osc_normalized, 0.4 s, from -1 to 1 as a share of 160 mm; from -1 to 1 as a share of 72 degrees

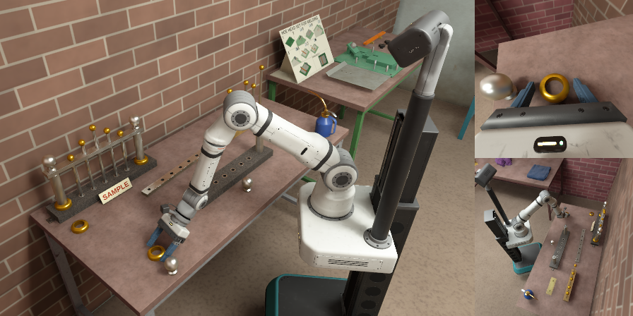R 654 187 803, 53 54 -65, 71 -70 0, 78. Base. Camera 307 1081 1864, 7 -81 -58, -100 -9 1

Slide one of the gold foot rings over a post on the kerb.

[0.001, 0.001, 0.001, 0.000, 0.000, 0.000, 0.56, 0.000, 0.000, 0.000]
